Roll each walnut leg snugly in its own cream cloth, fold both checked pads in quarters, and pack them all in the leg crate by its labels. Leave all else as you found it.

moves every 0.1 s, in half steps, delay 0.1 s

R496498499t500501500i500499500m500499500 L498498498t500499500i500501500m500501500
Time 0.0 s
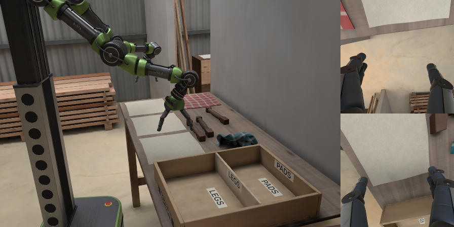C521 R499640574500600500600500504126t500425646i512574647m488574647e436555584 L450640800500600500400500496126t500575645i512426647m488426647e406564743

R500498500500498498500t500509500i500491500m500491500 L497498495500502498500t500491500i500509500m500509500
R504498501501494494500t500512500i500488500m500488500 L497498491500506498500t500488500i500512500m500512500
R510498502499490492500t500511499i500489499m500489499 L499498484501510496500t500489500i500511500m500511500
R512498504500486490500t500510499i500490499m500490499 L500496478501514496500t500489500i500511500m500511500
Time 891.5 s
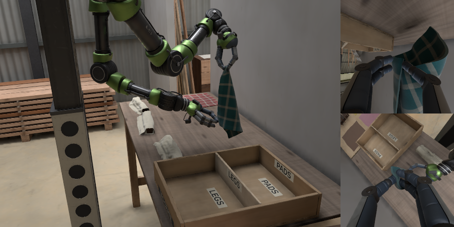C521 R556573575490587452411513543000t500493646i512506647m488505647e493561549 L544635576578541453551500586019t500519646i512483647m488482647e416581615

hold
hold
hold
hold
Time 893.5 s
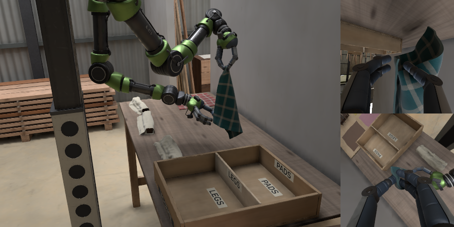C521 R556573575490587452411513543000t500493646i512506647m488505647e493561549 L542635581562543434573499568026t500522646i512479647m488479647e413581612

hold
hold
hold
hold
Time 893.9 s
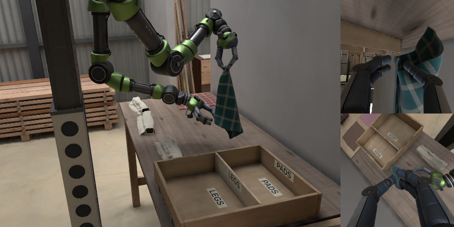C521 R556573575490587452411513543000t500493646i512506647m488505647e493561549 L542635581562543434573499568026t500522646i512479647m488479647e413581612

hold
hold
L500500496
L503500493
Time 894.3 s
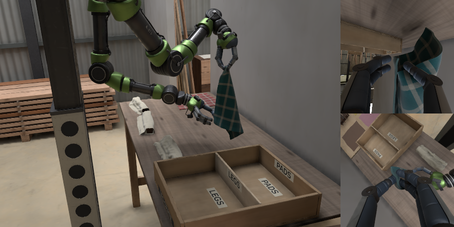C521 R556573575490587452411513543000t500493646i512506647m488505647e493561549 L542635581562543434573499568026t500522646i512479647m488479647e413581612

L506500490500500500500
L508500486500498500500
L509500482
L509498482
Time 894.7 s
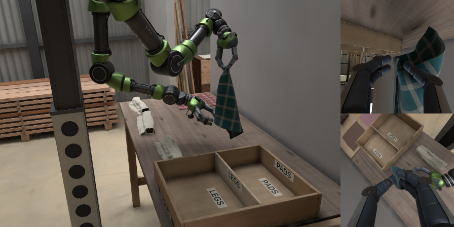C521 R556573575490587452411513543000t500493646i512506647m488505647e493561549 L543635580562543434573500568026t500522646i512479647m488479647e415581612

L509498482502496501500
L511498483
L511500483
L511500483500498500500
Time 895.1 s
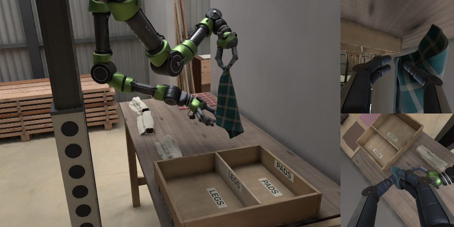C521 R556573575490587452411513543000t500493646i512506647m488505647e493561549 L545635577562544435572500569026t500522646i512479647m488479647e416581613

L508500486500498500500
L505498487
hold
hold
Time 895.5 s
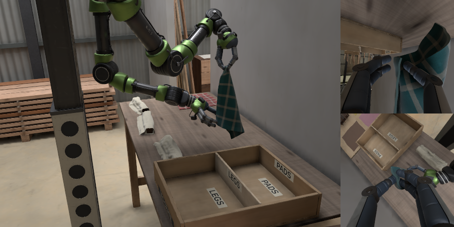C521 R556573575490587452411513543000t500493646i512506647m488505647e493561549 L547635575563544436571500570026t500522646i512479647m488479647e418581612

hold
hold
L501500498t500495500i500506500m500505500
hold
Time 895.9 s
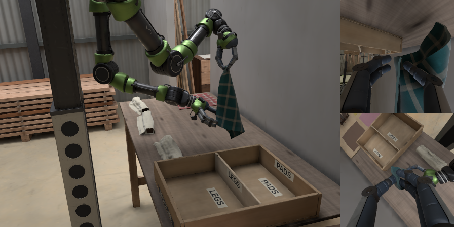C521 R556573575490587452411513543000t500493646i512506647m488505647e493561549 L547635574563544436571500570026t500522646i512479647m488479647e419581612

L502500496t500494500i500506500m500505500
L502500496t500494500i500506500m500505500
L502498496t500494500i500506500m500505500
L502498496t500494500i500506500m500505500
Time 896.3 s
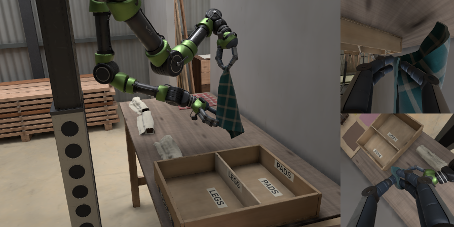C521 R556573575490587452411513543000t500493646i512506647m488505647e493561549 L547635574563544436571500570013t500515646i512486647m488484647e419581612

Lt500494500i500506500m500505500
Lt500494500i500506500m500505500
Lt500494500i500506500m500506500
Lt500494499i500507499m500506499
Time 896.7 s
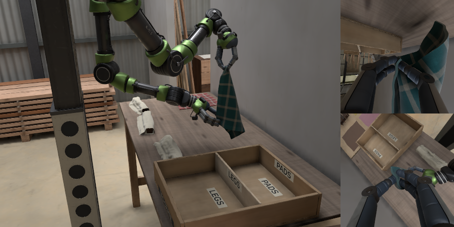C521 R556573575490587452411513543000t500493646i512506647m488505647e493561549 L548635574563544436571500570000t500508646i512492647m488490647e420582612

Lt500493499i500507499m500506500
Lt500497498i500505498m500507499
Lt500497498i500504498m500508499
Lt500491496i500508496m500506497
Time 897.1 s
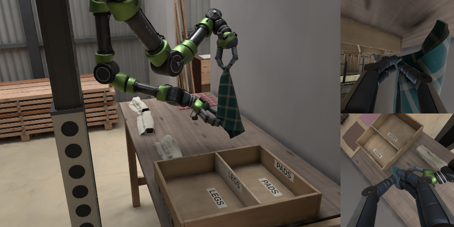C521 R556573575490587452411513543000t500493646i512506647m488505647e493561549 L548635574563544436571500570000t500508647i512493649m488493648e420582612

Lt500487495i500511496m500508496
Lt500483492i500513494m500510494
Lt500484493
hold
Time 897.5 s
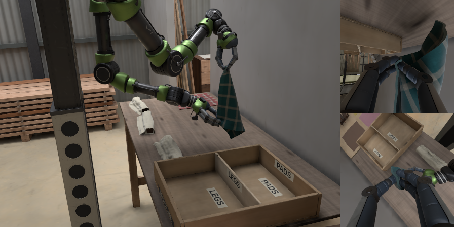C521 R556573575490587452411513543000t500493646i512506647m488505647e493561549 L548635574563544436571500570000t500507647i512495648m488494648e420582612

hold
hold
hold
hold
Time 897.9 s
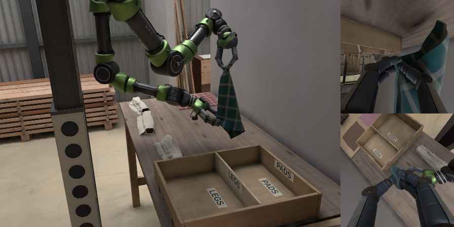C521 R556573575490587452411513543000t500493646i512506647m488505647e493561549 L548635574563544436571500570000t500507647i512495648m488493648e420582612

hold
hold
hold
hold
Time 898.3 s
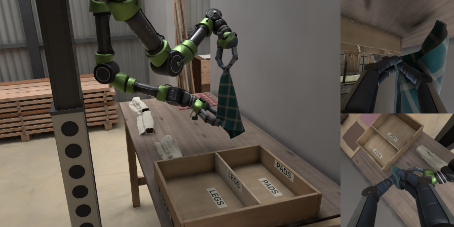C521 R556573575490587452411513543000t500493646i512506647m488505647e493561549 L548635574563544436571500570000t500507647i512495648m488493648e420582612

R499500497503502499500 L496494500502498501500
R501500498503502497500 L492490503
R503502499506504496500 L487482505505496504500
R504504500509506495500 L484474508506496507500
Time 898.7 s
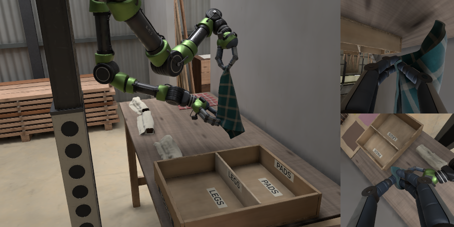C521 R556574575490588453411514544000t500493646i512506647m488505647e493561549 L547634574563544437571500571000t500507647i512495648m488493648e419581612

R507506499511508494500 L476466512507494509500
R510508497514510493500 L471462514509494510500
R510510497516512492500 L467454517508492512500
R512512498519512490500 L464452520510492513500
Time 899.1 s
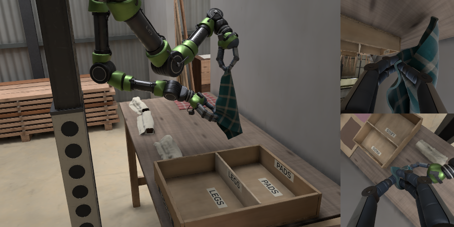C521 R557575576491591459413514548000t500493646i512506647m488505647e494561548 L544630577563550441568500573000t500507647i512495648m488493647e414581613

R512512498520512489500 L461448521512492513500
R512514498520512489500 L459450520512490513500
R510514497520514489500 L461450521512490513500
R510514497520514489500 L461452521512490513500
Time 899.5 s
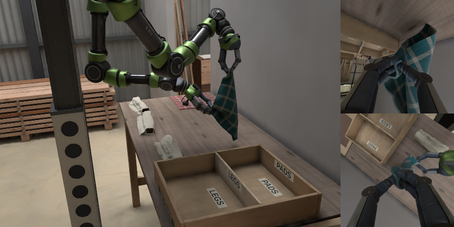C521 R560577576494595469418513555000t500493646i512506647m488506647e494562546 L538622581562558447565500576000t500507647i512495648m488493647e408580615

R510516497518514488500 L461450521512490513500
R510516497517514490500 L459452520511490515500
R509518499517514490500 L461452521511490515500
R509518499517514490500 L459454520510490517500
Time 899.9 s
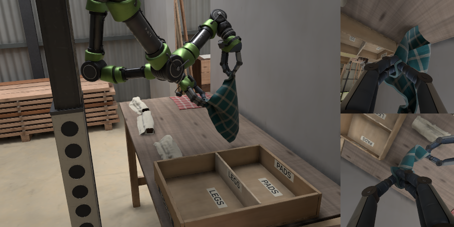C521 R562580576498598480424512563000t500493646i512506647m488506647e493564543 L532614585560566455560500580000t500507647i512495648m488493647e404579617

R509520499517516490500 L461454521512490518500
R509520499517516490500 L461454521513490521500
R507520499517518490500 L461456521514490523500
R507522499517516490500 L459456520514488525500
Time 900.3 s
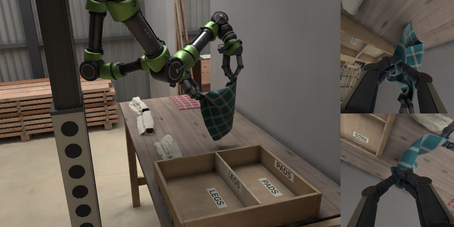C521 R564584577503599490430509571000t500493646i512506647m488506647e493566541 L525606589555575463555501583000t500507647i512495648m488493647e403579618

R507522499515516489500 L458458519514488525500
R507524499515516489500 L458458519514488523500
R507524499515516491500 L460460518514490523500
R505522498515516491500 L463464517512490522500
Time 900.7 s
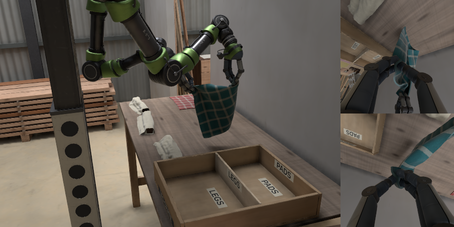C521 R565588577508600498438507578000t500494646i512506647m488506647e491568538 L518600593546584473549501587000t500507647i512495648m488493647e406579618

R503518499514514493500 L468470515511492520500
R503516499511512494500 L473474513508492516500
R503512499509508495500 L479480509508494512500
R501508498506506496500 L482486506505496509500
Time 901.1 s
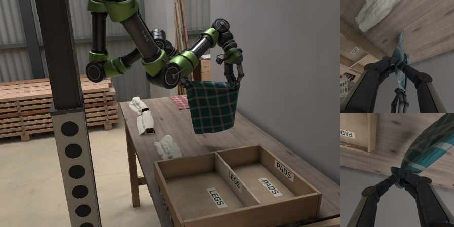C521 R567591577513599505445503583000t500494646i512506647m488506647e490569536 L513594596537591481544501590000t500507647i512495648m488493647e410580617

R501504498 L488490504504498506500
hold
hold
R499500497 L496500498
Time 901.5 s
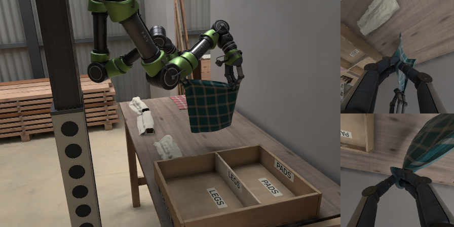C521 R567592577514599507447501585000t500494646i512506647m488506648e489570535 L511593597534593484543500590000t500507647i512495648m488493647e412581616

hold
hold
hold
hold
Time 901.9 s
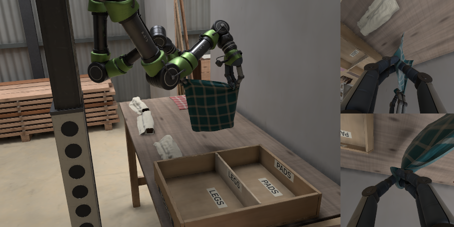C521 R567593577514599507447501585000t500494646i512506647m488506648e489570535 L511593597534593484543500590000t500507647i512495648m488493647e413581616

hold
hold
hold
hold
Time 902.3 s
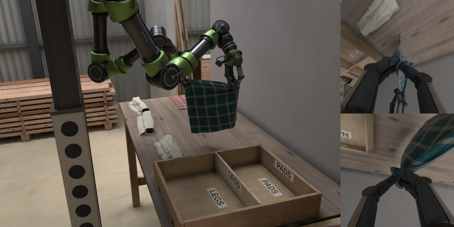C521 R567593577514599507447501585000t500494646i512506647m488506648e489570535 L511593597534593484543500590000t500507647i512495648m488493647e413581616

hold
hold
hold
hold
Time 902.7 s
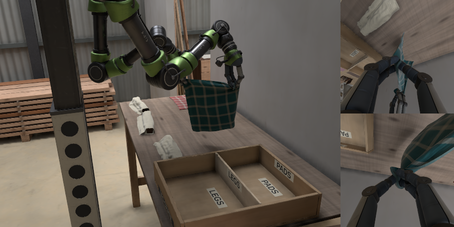C521 R567593577514599507447501585000t500494646i512506647m488506648e489570535 L511593597534593484543500590000t500507647i512495648m488493647e413581616

hold
hold
hold
hold
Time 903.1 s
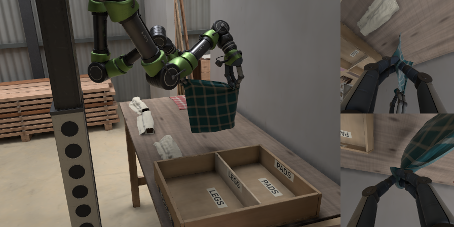C521 R567593577514599507447501585000t500494646i512506647m488506648e489570535 L511593597534593484543500590000t500507647i512495648m488493647e413581616

hold
hold
hold
hold
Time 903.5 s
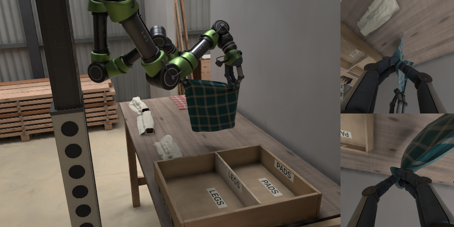C521 R567593577514599507447501585000t500494646i512506647m488506648e489570535 L511593597534593484543500590000t500507647i512495648m488493647e413581616

hold
hold
hold
hold
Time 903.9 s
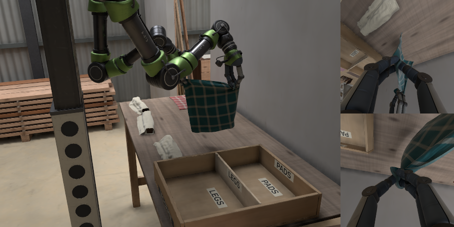C521 R567593577514599507447501585000t500494646i512506647m488506648e489570535 L511593597534593484543500590000t500507647i512495648m488493647e413581616

hold
hold
hold
hold
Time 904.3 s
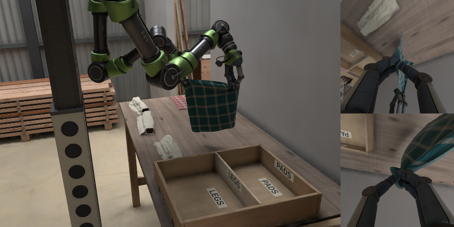C521 R567593577514599507447501585000t500494646i512506647m488506648e489570535 L511593597534593484543500590000t500507647i512495648m488493647e413581616

hold
hold
hold
hold
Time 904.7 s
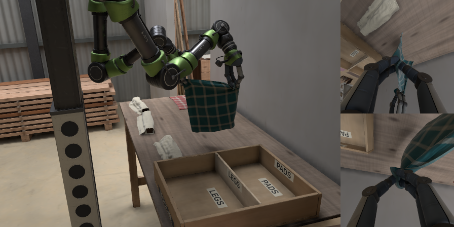C521 R567593577514599507447501585000t500494646i512506647m488506648e489570535 L511593597534593484543500590000t500507647i512495648m488493647e413581616

hold
hold
hold
hold
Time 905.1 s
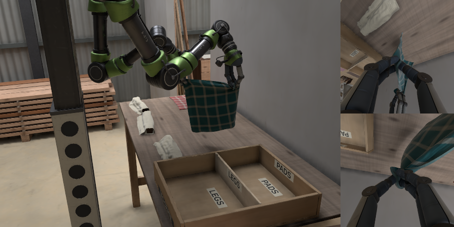C521 R567593577514599507447501585000t500494646i512506647m488506648e489570535 L511593597534593484543500590000t500507647i512495648m488493647e413581616

hold
hold
hold
R499502497497502497500 L496502498
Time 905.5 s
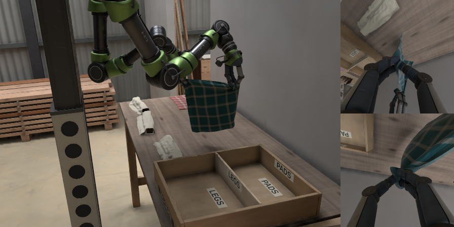C521 R567593577514599507447501585000t500494646i512506647m488506648e489570535 L511593597534593484543500590000t500507647i512495648m488493647e413581616

R497504497492502493500 L497506497
R494510498486504488500 L496510494
R493514497479508483500 L496516494
R493518497475510481500 L494518493
